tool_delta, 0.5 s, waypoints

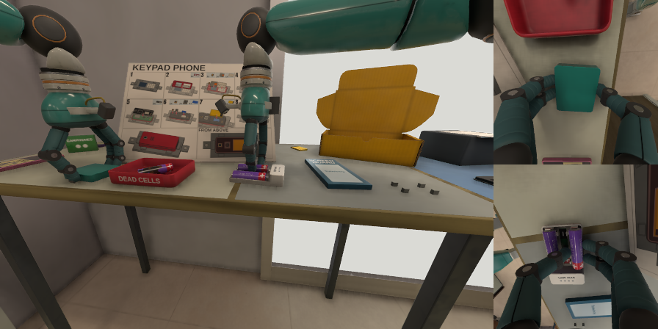R 15 110 332, -1 100 -6, 24 6 97, 17, tips 0 -16 144, 12 18 146, -12 18 145. L -322 118 327, 0 100 1, -25 1 -97, 54, tips 0 37 145, 12 -35 146, -12 -35 146. Base. Head 4 18. Camera 134, 0 32 95, 100 0 0

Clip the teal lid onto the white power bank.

R497498487492499499504t500497500i500500500m500500501 L499499488500500500485t500463487i500529492m500529492 B500500500
